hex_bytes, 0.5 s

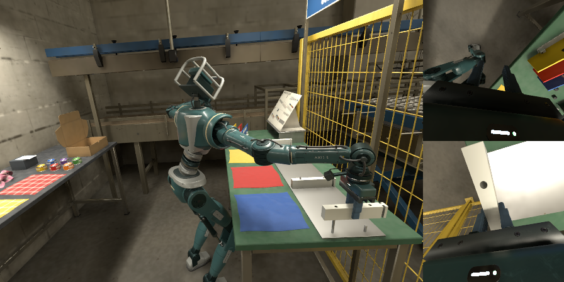R 439 478 617, 0 100 2, 2 -2 100, 24. L -47 405 1670, -1 100 -1, 94 1 33, 42. Base. Camera 559, -2 30 95, 100 7 0

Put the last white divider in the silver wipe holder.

80280485E80A80A7FEFFF8008008008008008009F0800800800
